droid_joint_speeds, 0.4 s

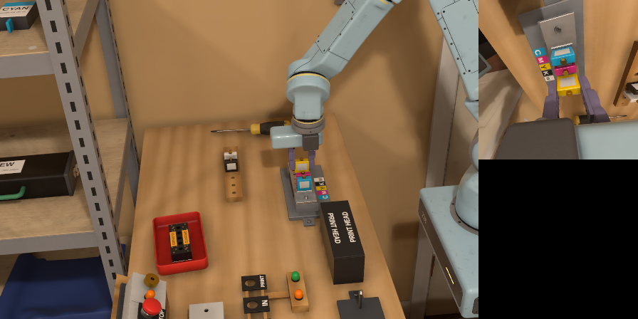R joints 32 21 23 126 -25 42 -100, 436 -88 942, 0 0 -100, 100 0 0, 28. Torso joints 496. Base. Camera 592 1047 1755, -1 -82 -57, -100 5 -7

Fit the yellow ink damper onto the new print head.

[0.00, 0.01, -0.01, 0.02, 0.00, -0.03, 0.02, 0.99, 0.000, 0.000, 0.000, 0.000]
